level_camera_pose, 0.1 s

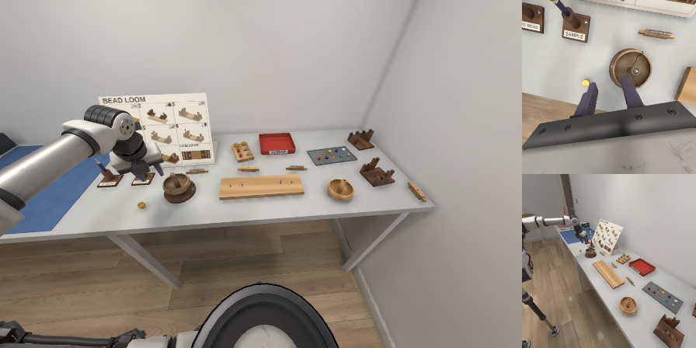R -354 390 406, -15 95 28, 87 -1 49, 42. Camera 520, 0 69 72, 100 0 0
R411598352485595528587499549042

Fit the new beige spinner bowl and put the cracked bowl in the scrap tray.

R420599355478591535584499555042
